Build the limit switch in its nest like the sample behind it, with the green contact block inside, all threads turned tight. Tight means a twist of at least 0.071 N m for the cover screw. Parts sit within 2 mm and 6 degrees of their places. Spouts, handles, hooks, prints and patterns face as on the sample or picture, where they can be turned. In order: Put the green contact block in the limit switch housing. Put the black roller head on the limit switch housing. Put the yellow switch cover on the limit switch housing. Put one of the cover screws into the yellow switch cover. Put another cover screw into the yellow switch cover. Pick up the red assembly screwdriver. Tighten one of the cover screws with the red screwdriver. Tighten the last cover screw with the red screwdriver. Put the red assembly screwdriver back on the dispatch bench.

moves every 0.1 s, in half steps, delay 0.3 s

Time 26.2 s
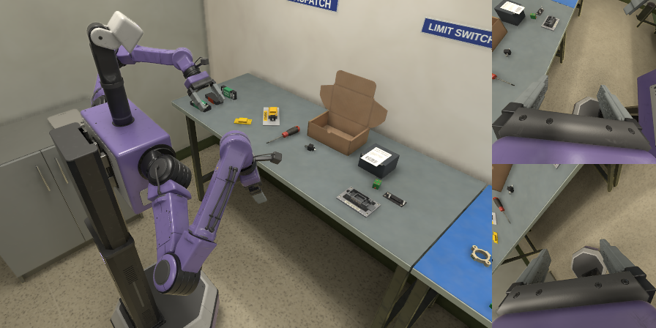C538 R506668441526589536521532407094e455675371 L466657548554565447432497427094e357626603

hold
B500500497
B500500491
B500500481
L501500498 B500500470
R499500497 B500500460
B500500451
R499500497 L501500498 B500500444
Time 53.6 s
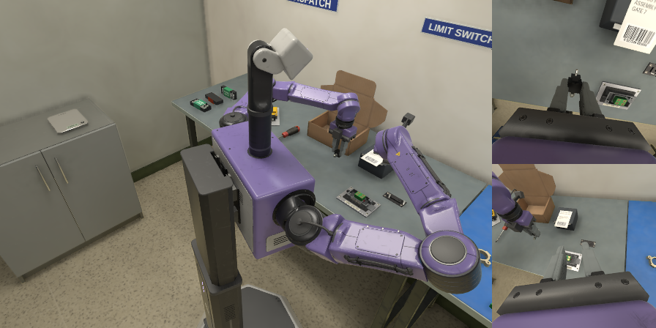C538 R613657465539565565586499449031e591630345 L592705528499600500569500428025e516650566

R508428465500544500500 L527500432500448500500
R506444473500534500500 L527502434500450500500e552518466
R504464482500522500500 L527504434500450500500
L527506434500450500500
L527508434500450500500
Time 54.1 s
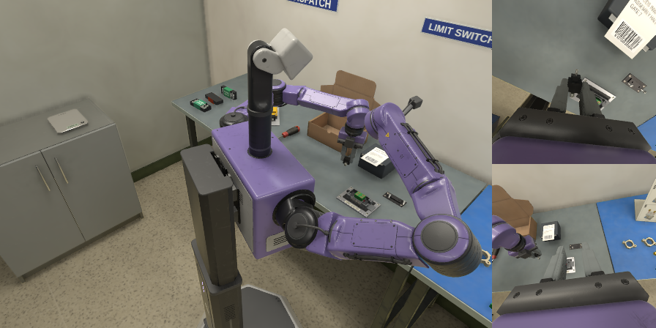C538 R615641457559564549565500424031e587620347 L598704515500600500590500456025e527651561

R500498498500502500500 L529510435500450498500
L526514436500450498500
L526516436500450498500
L526520436500448500500
L526522436498448500500
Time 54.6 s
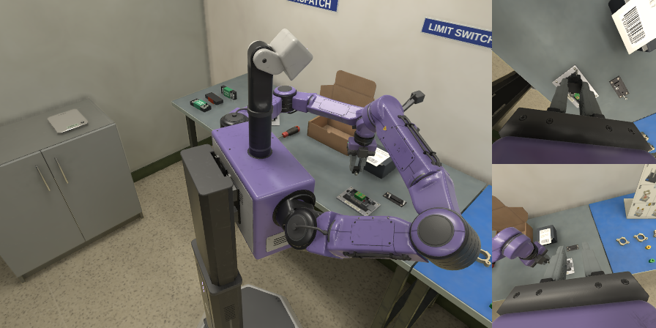C538 R615637456562564545559500419031e585617348 L604706501500600500600500492025e538656552

L526524438500448498500
L524528438500450498500
L525530442500450498500
L523532442500452500500
L522534445500452500500
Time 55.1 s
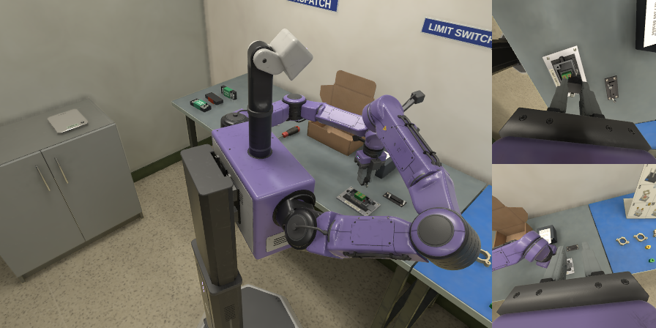C538 R615637456562564545559500419031e585617348 L609711489500600500596500527025e546660543

L522534447500454500500
L518530455500460498500
L514524466498468498500
L509516477498480498500
hold
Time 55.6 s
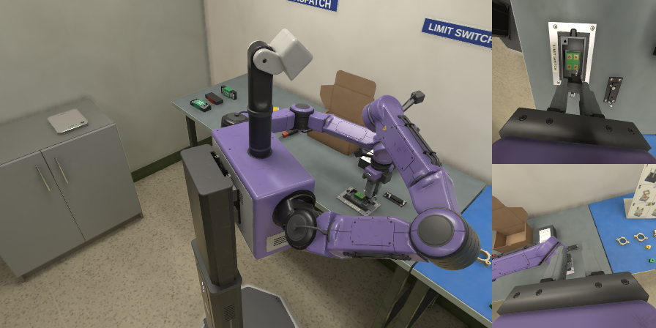C538 R615637455562564545559500419031e585617348 L613717478499600500582500557025e551666533

L501504496500496500500
hold
hold
hold
hold
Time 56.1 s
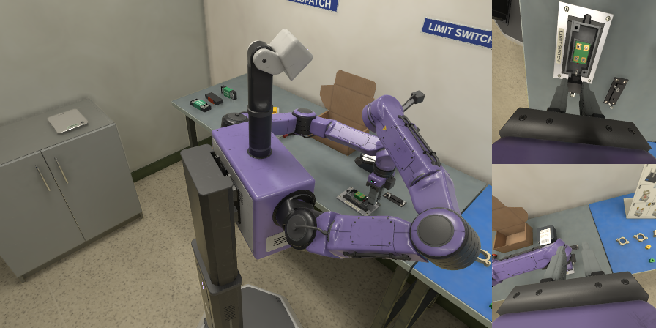C538 R615637456562564545559500419031e585617348 L615720475500600500577500564025e552668531

hold
L502502502
L502506502
L502510502
L502512502
L500510502
L500510500
L500510500
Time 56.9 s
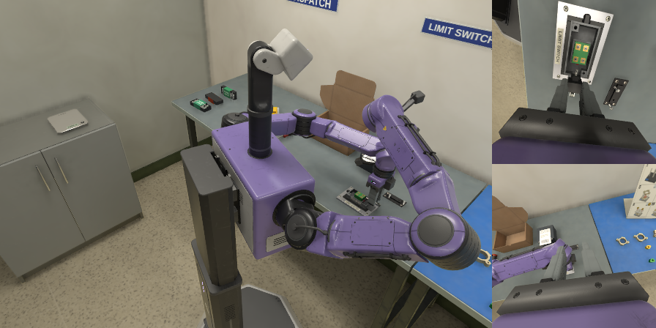C538 R615637456562564545559500419031e585617348 L615721475500600500577500564025e552668531

L500508500
hold
hold
hold
hold
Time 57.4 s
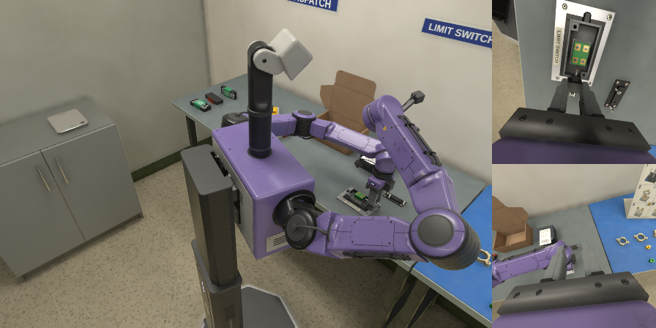C538 R615637456562564545559500419031e585617348 L615723476500600500577500564025e552669531

L498502500
L500506500
L500512500
L500516500
L500516500
L500512500
hold
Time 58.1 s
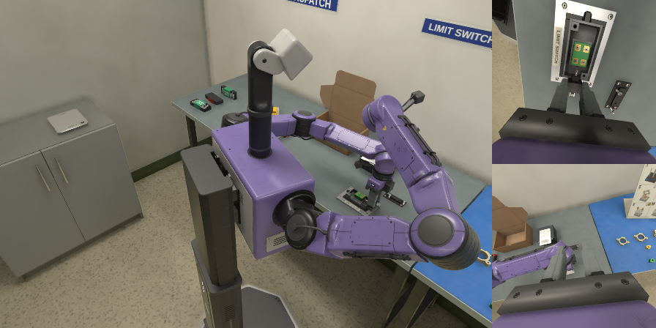C538 R615637456562564545559500419031e585617348 L615724476500600500577500564025e552670531

hold
hold
L500500500500500500510
L500500500500500500508
hold
hold
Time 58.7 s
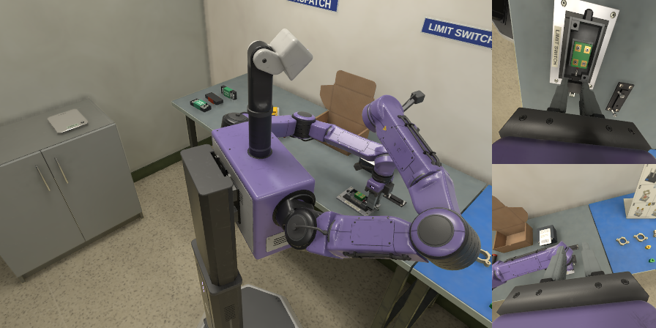C538 R615637456562564545559500419031e585617348 L615726476500600500577500564025e552671530

L500498500
L500488500
L500476500
L500470500
L497468503500502500500
L486464515502508500500
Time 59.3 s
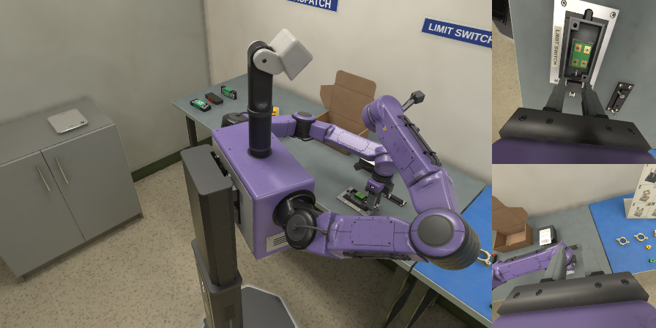C538 R615637456562564545559500419031e585617348 L615725476500600500577500564033e552670530

L474460535502514498524
L453462563505526497500
L433470590507536495500
L419476607509544496500
L413480616511546494500
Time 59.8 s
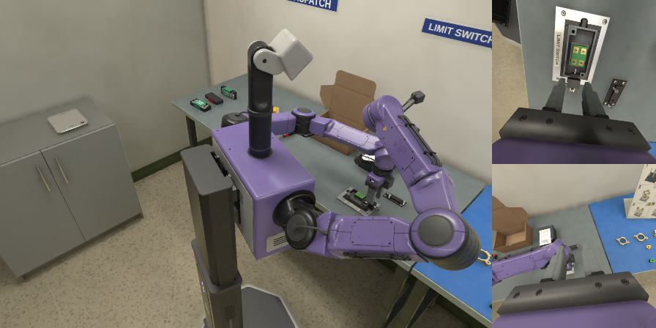C538 R616637455562564545559500419031e585617348 L613718478501600501580499560057e550666536

L410484620511548494500
L410486620511548494500
L408490619511550496500
L410490620511548496500
L410494620511550496500
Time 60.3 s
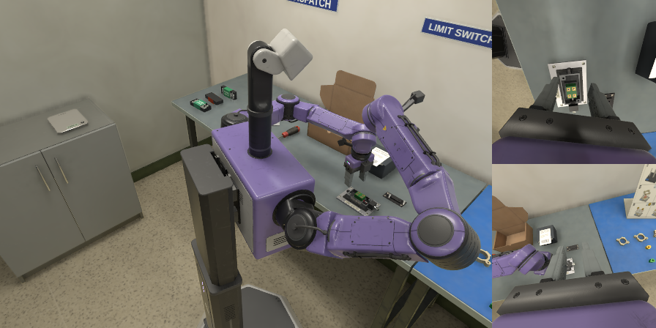C538 R615637456562564545559500419031e585617348 L597713499507600506594492534057e532661557

L408494621511550496500
L408496621511550494500
L408496621513550495500
L408498621511550494500
L410498620511550494500
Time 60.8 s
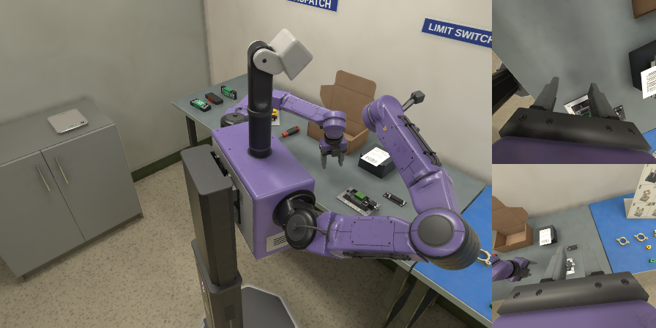C538 R615637456562564545559500419031e585617348 L580712523513599510599486501057e504657571

L408502619511548494500
L411502618511548494500
L411502618511548494500e341494451
Re498496500 L411502618511550494500e354488437
L411502618511550494500
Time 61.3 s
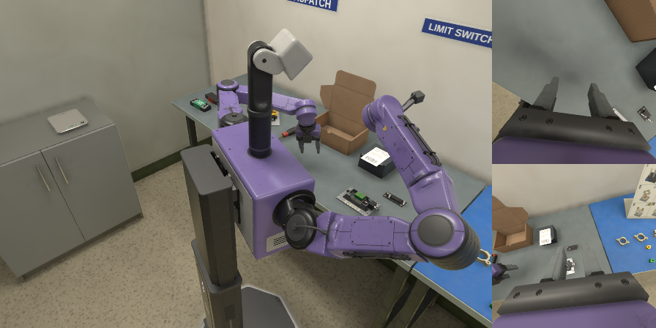C538 R615637456562564545559500419031e585617348 L562711547522597512593483466057e469655570

L409502617511550494500
R500500500 L410502620511548494500
L408504619512548492500
L408506619512550492500
L408508619512550492500e456496456
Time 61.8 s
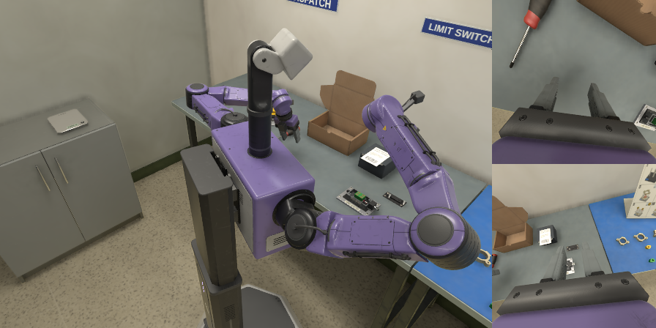C538 R615637456562564545559500419031e585617348 L544712570530595510575483436057e443654557

L409510617511550494500e470496469
L409510617511550494500e480498479
L411510616514550493500e492500490
L412512614512550492500
L412516614512550492500
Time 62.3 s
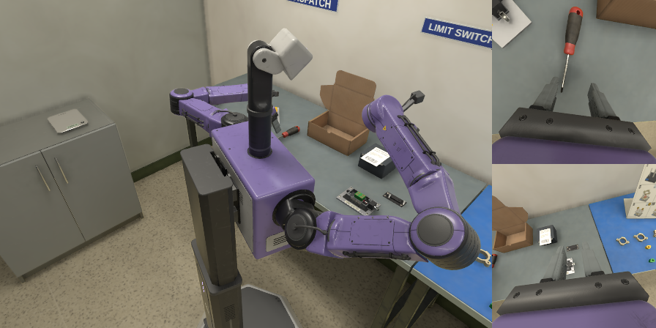C538 R615637456562564545559500419031e585617348 L526713594537593506549486414057e434653548

L412516614512550492500
L412518614514550493500
L412520614513550495500
L414520610513548495500
L420520603511544494500
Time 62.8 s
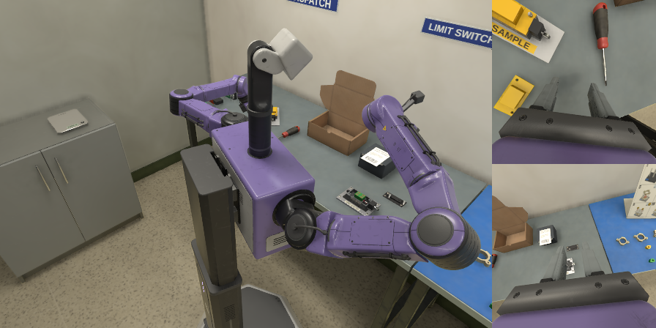C538 R615637456562564545559500419031e585617348 L510716614542591500521491403057e435654550

L437516582509536496500
L454512560509526496500
L474506533
hold
hold
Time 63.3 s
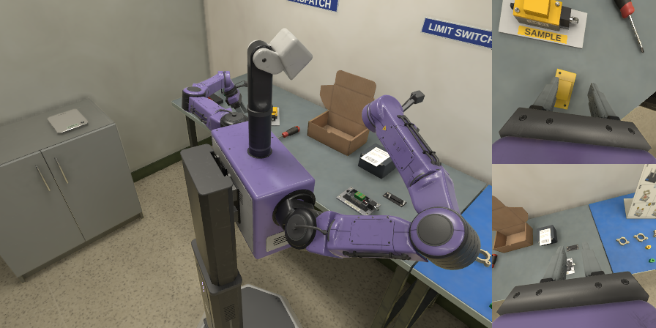C538 R615637456562564545559500419031e585617348 L493720636545589492487498401057e449656561

hold
hold
hold
hold
L504512501
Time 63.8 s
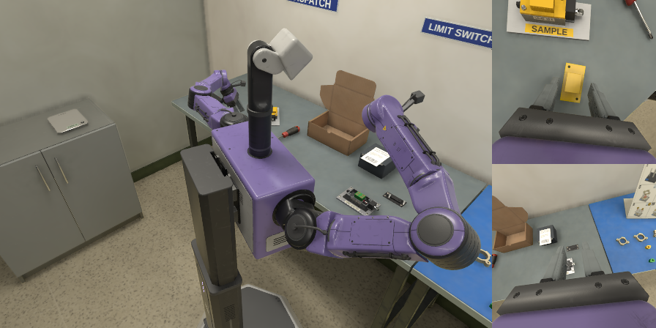C538 R615637456562564545559500419031e585617348 L490721639545589493483500401057e451657562

L508524500
L513538499
L517542498
L515538497500500502500
L513528497
L509518498
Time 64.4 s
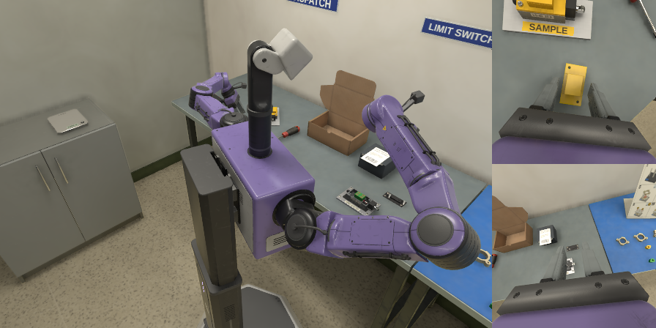C538 R615638456562564545559500419031e585617348 L492725639545589493483500401057e452657563

L504508499500500500500
hold
hold
hold
hold
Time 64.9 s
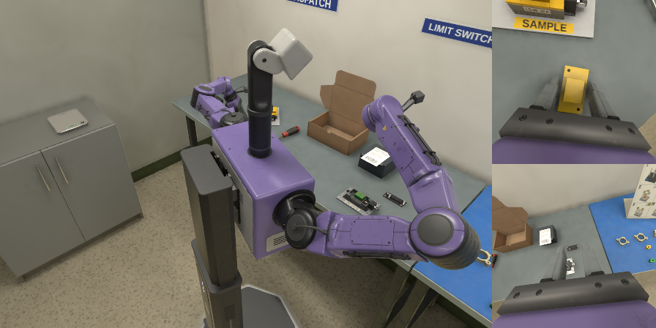C538 R615638456562564545559500419031e585617348 L494729639544589492483500401057e454658564

hold
L500500500500500500460
L500500500500500500460
L500500500500500500460
L500500500500500500490
L500500500500500500490
L500500500500500500490
hold
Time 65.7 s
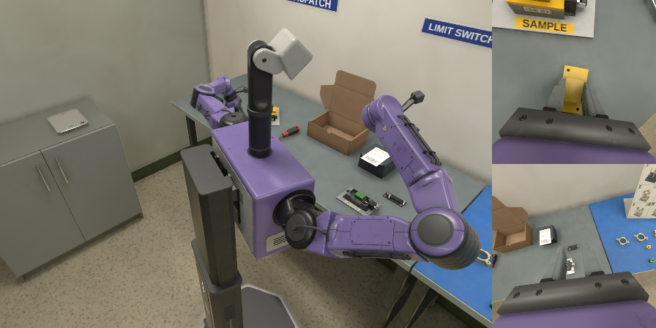C538 R615638456562564545559500419031e585617348 L494729639545589492483500401033e454658564

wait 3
L500492498
L501484496
L508472481500502500500
L514464462500504500500e458488476
L527462432500508500500e439486462
L537464406500512500500e429484452
L546470385500514500500e428486447
L552474374498516500500e434490445
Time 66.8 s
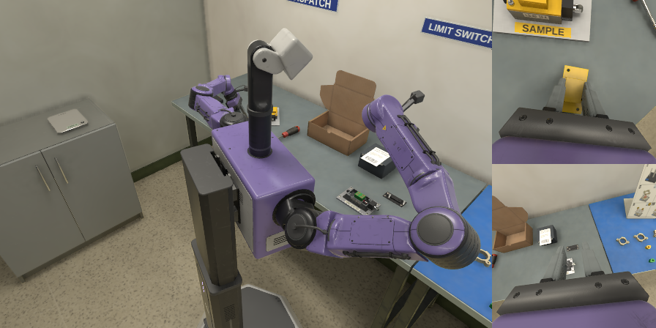C538 R615638456562564545559500419031e585617348 L495726637544589492482500402033e451657562

L557476369498516500500e446488447
L562478368498516500500e456488456
L564480367498516500500
L566482367498516500500
L569484370498516500500
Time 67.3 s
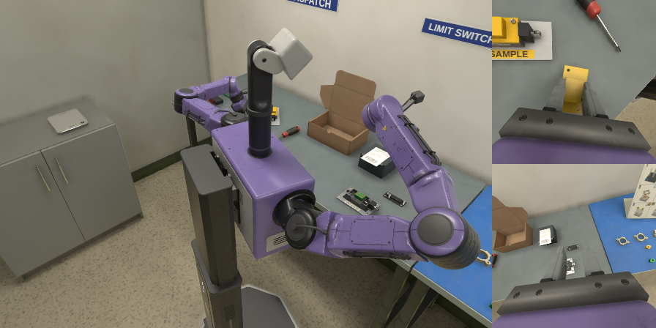C538 R615637456562564545559500419031e585617348 L505720613543589488473500404033e435654550

L571486370498516500500
L575486373498516500500
L575488373498516500500e500498500
L576488375498516500500e508498510
L578490378498516498500e518500520
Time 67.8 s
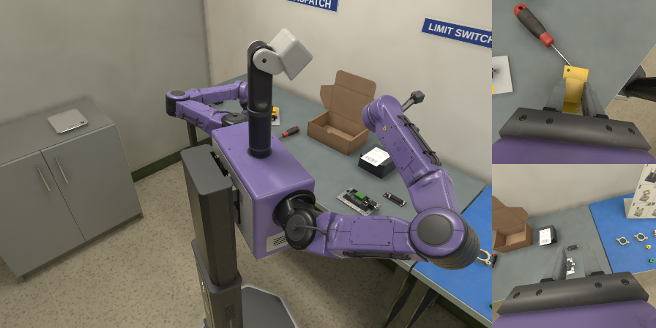C538 R615637456562564545559500419031e585617348 L517717590542589484464500407033e431654545

L579492380500516500500e528502531
L581492383500516498500e537506539
L581494383500516500500e547506549
L583494383498516498500e558506554
L583494383498516500500
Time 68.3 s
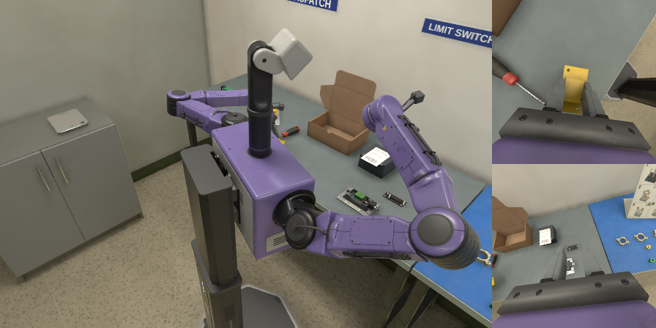C538 R615637456562564545559500419031e585617348 L534714564540589479453500412033e434654549

L584496385500516500500
L586496386500516500500
L588496386500516498500
L590498387500516498500
L592500387500516498500
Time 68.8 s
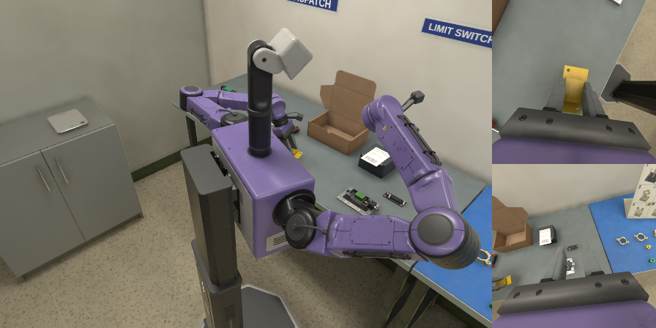C538 R615637456562564545559500419031e585617348 L549714543537589475445499417033e445655558

L594502390500516500500
L597502392500514500500e662510527
L600504397500514498500e665510514
L604508400498514498500e662514499
L607510405498516498500
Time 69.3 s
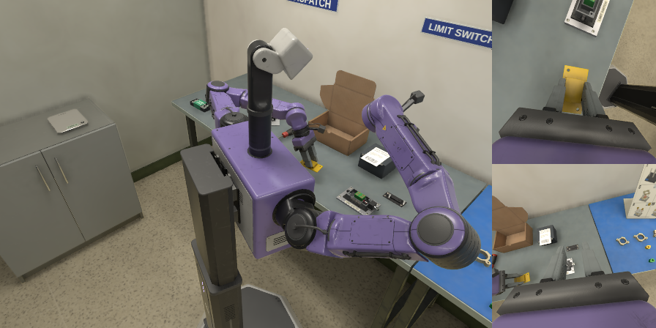C538 R615637456562564545559500419031e585617348 L568714519534589471435500424033e478656572

L610514409500516498500
L609516415500516498500
L603518424500514498500
L584514443
L562512462500506500500
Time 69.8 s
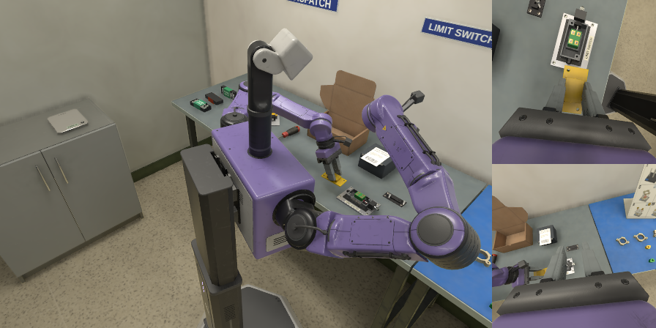C538 R615638456562564545559500419031e585617348 L587715501531589467428499431033e504658570

L535506481
hold
hold
L502500500
hold
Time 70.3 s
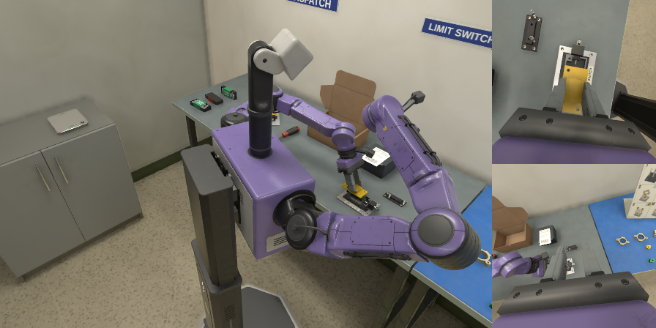C538 R616638455562564545559500419031e585617348 L603718490529589465423500436033e524659563

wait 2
L506500493
L512502484
L518504475
L520508474
L517510479500500498500
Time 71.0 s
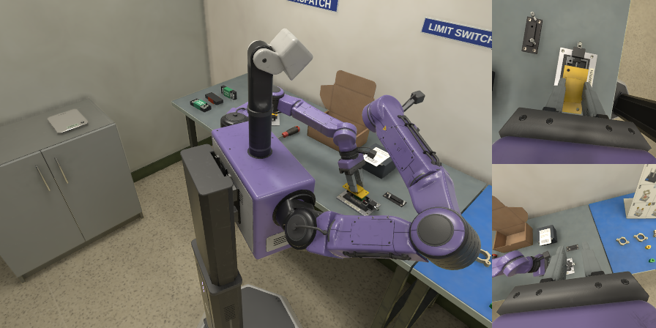C538 R615638456562564545559500419031e585617348 L603718489529589465423500436033e525659562

L511514488
L503516495
L500518498
L500520500
L502522500
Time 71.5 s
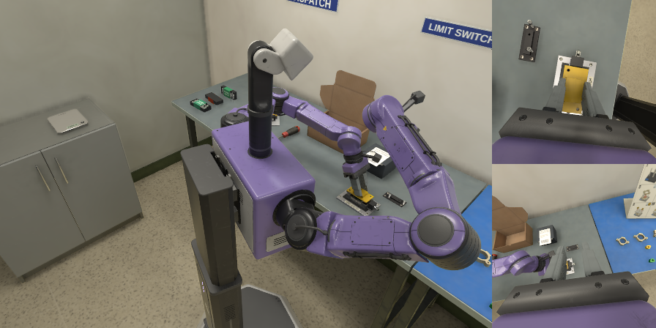C538 R616638455562564545559500419031e585617348 L607720485529589465423500436033e529660560

L504510499
L500508500
hold
hold
hold
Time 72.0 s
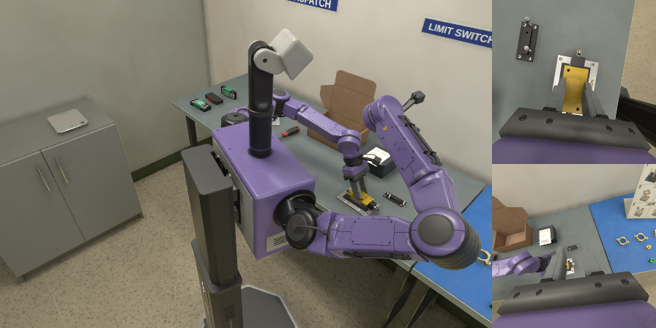C538 R616638456562564545559500419031e585617348 L607723485529589465423500436033e529661559

L500504500502500502510
L500504500502500502508
hold
hold
L500500500500500500500
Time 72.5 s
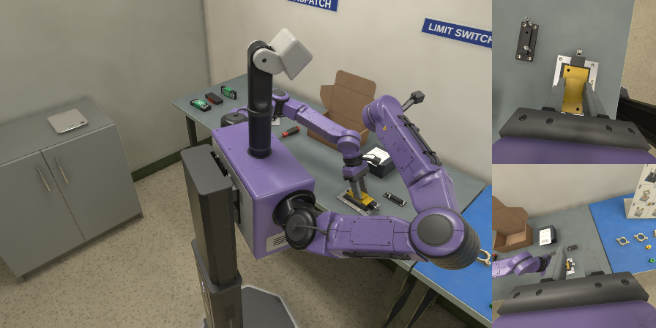C538 R615637456562564545559500419031e585617348 L607723485529589465424500436041e529661559

L500490500
L500478500
L500470500
L500468500
L508464502498494498500e500494500
L518462504497488495491
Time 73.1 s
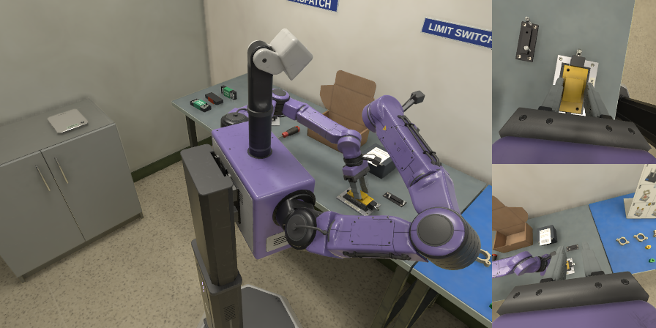C538 R615638456562564545559500419031e585617348 L607721485529589465424500435041e529660559

L533468507495476493500
L547478510494468489500
L559492511493460486500
L563500512491456484500
L565506512491454484500
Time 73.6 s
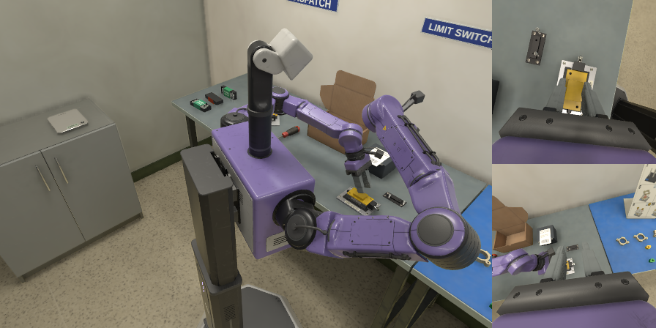C538 R615637456562564545559500419031e585617348 L609715486533588466427500431032e529659560

L563510514491454484500
L560516515491456484500
L558518515491456484500
L554522514491458484500
L548522513491460486500
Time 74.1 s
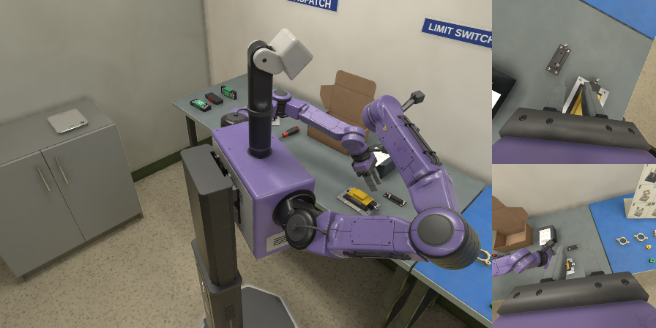C538 R615638456562564545559500419031e585617348 L621715488550583473450502413032e531662558

L537520510494468489500
L525514508496476491500
L513508505
hold
hold
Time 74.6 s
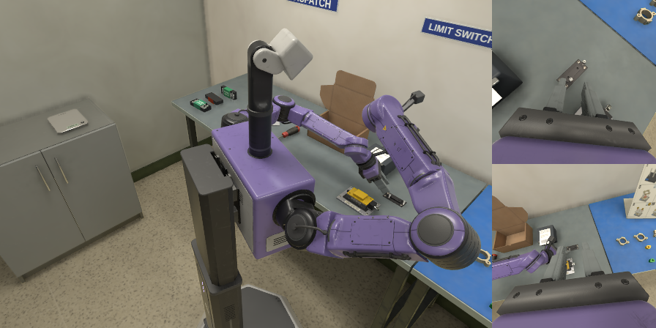C538 R615638456562564545559500419031e585617348 L632719491564576485478500403032e535667554

hold
L506506499
L513512499
L519520496
L524524495
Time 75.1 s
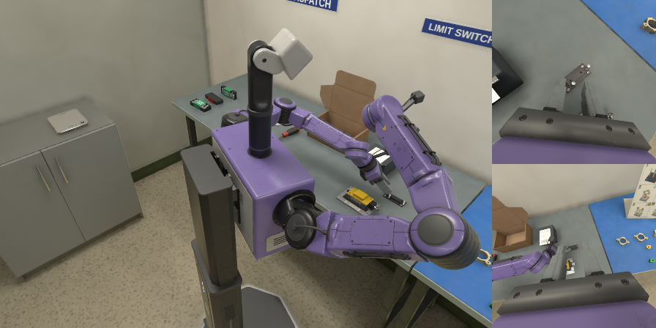C538 R615638456562564545559500419031e585617348 L633720491566574488482500402032e535668553

L523526497
L521526496
L517520498
L513514499
L509508498
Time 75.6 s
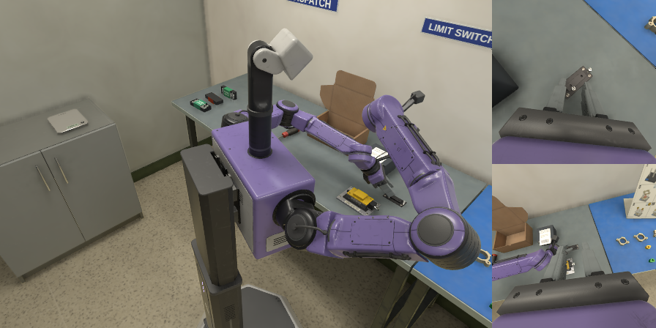C538 R615638456562564545559500419031e585617348 L637725491566574488481500402032e538670550

hold
hold
hold
hold
hold
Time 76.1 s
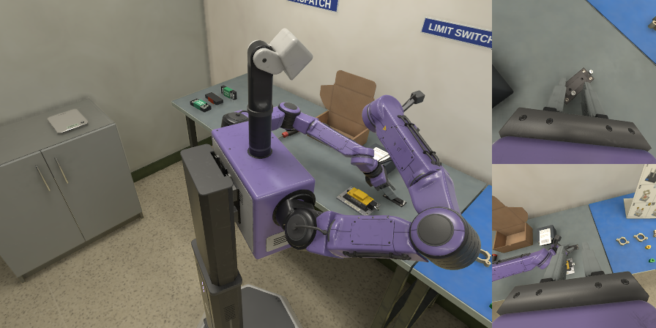C538 R615638456562564545559500419031e585617348 L639727490566574488482500402032e539671549

hold
L498500500
L496500499
hold
hold
hold
L500500500500500500468
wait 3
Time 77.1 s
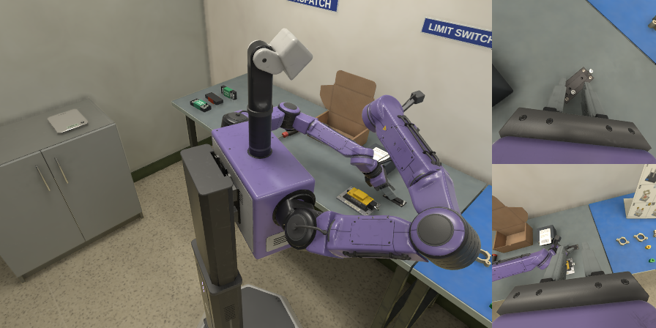C538 R615638456562564545559500419031e585617348 L639727490566574488482500402031e539671549

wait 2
L498486500
L498474500
L498468500e499490504
L498468500e497490505
L486462499500502500500e491488512
L470456496500504500500
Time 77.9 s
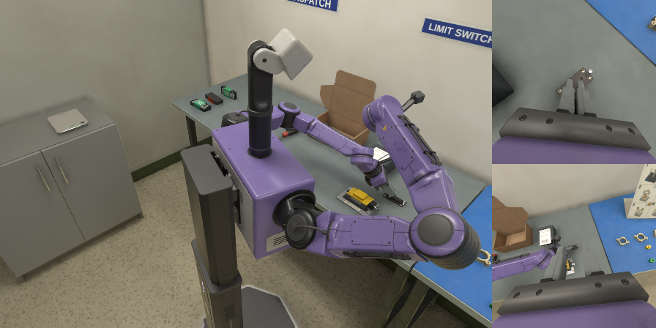C538 R615638456562564545559500419031e585617348 L639725490566574488482500402008e539670549

L442452491500508500500
L419456488500512500500
L395466485500516500500
L383480485500518502500
L381496484500518502500
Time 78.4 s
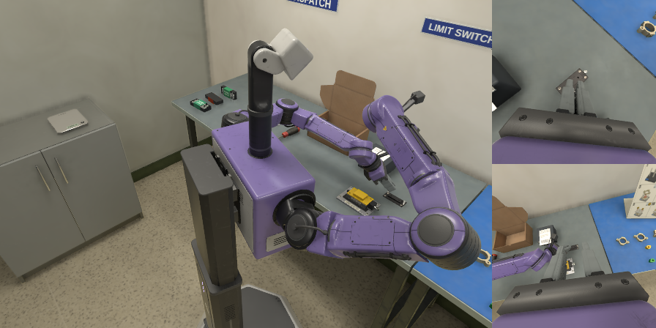C538 R616638456562564545559500419031e585617348 L633717489566574486479500402008e535666554

L387508483502518502500
L411514487502514500500
L435514490500510500500
hold
L482506498
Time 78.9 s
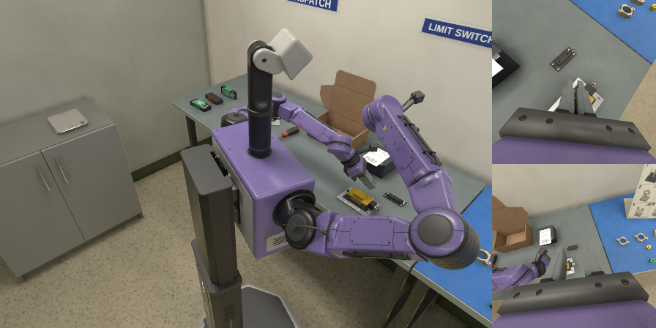C538 R615638456562564545559500419031e585617348 L612714486564574479468500405008e523664563

hold
hold
hold
hold
hold
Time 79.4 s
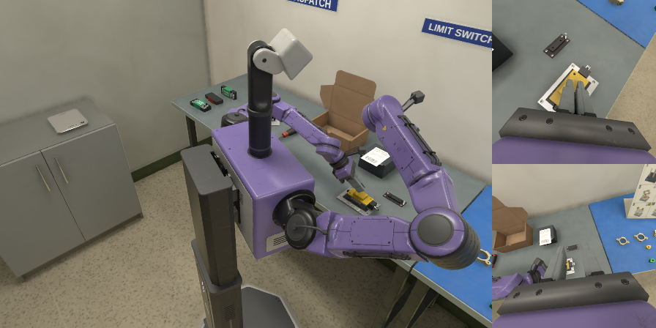C538 R615638456562564545559500419031e585617348 L605715485563574477465500406008e520665564

L509500496
L518502494
L532502486
L543504483e536512477
L549504480
L547506480
L538512484
L527518490
